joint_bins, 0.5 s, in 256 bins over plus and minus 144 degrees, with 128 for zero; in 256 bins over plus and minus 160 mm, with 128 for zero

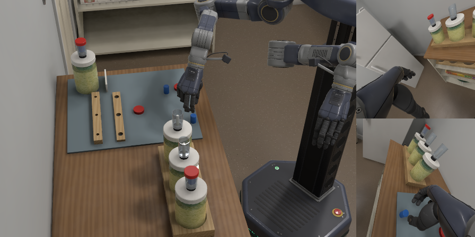R joints 71 70 -88 112 64 -63 14, 468 -218 952, 0 0 -100, 90 45 0, 33, tips 15 23 125, 23 70 126, 6 71 125, -10 40 66, -22 39 60. L joints -59 81 56 137 -78 -98 -51, 355 237 1084, 0 0 -100, -94 -34 0, 96, tips 15 12 123, 21 -106 124, 4 -106 125, -13 -107 122, -28 -104 102. Torso joints 586. Base. Camera 1417 803 2158, -48 -56 -67, -76 65 0

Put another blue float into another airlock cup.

129 126 125 127 126 130 126 87 128 128 128 128 128 128 128 128 128 128 128 128 128 128 128 128 128 128 128 128 128 128 255 128 128 128 128 128 128 128 128 128 128 128 128 128 128 128 128 128 128 128
